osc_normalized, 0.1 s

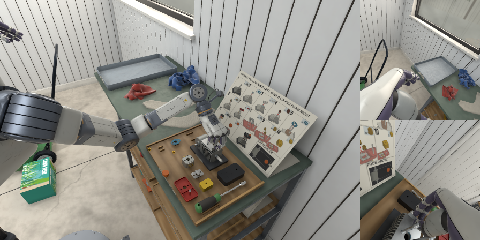R 406 -632 116, -8 -6 -99, -65 -75 10, 2, tips 15 38 124, 23 55 125, 6 54 126, -10 43 56, -22 41 51. L 518 273 437, 25 -72 -64, -91 -41 11, 96, tips 15 12 123, 21 -106 124, 4 -106 125, -13 -107 122, -28 -104 102. Camera -219 -630 739, 75 18 -63, 23 -97 0

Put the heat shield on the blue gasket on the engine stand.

[0.000, 0.000, 0.000, 0.000, 0.000, 0.000, 0.85, 0.000, 0.000, 0.000, 0.000, 0.000, 0.000, 0.000, 0.000, 0.000, 0.001, 0.001, 0.007, 0.000, 0.000, 0.000, 0.000, 0.000, 0.000, 0.000, 0.000, 0.000, -1.00, 0.000, 0.000, 0.000, 0.000, 0.000, 0.000, 0.000, 0.000, 0.000, 0.000, 0.000, 0.000, 0.000, 0.000, 0.000]
